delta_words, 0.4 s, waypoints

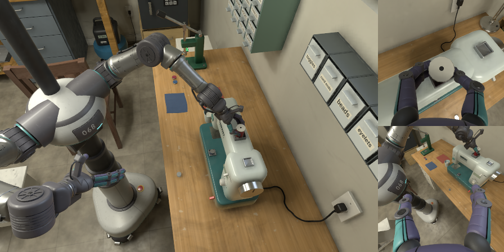R -193 495 245, 33 57 75, 91 3 -42, 83, tips 0 -50 96, 8 49 97, -8 49 97. L 178 690 481, 65 71 -26, -37 0 -93, 25, tips 0 19 96, 8 -17 97, -8 -18 97. Camera 997, 0 81 58, 100 0 0

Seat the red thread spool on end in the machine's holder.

R right 0 L right 0 open 2t500501500i500499500m500499500
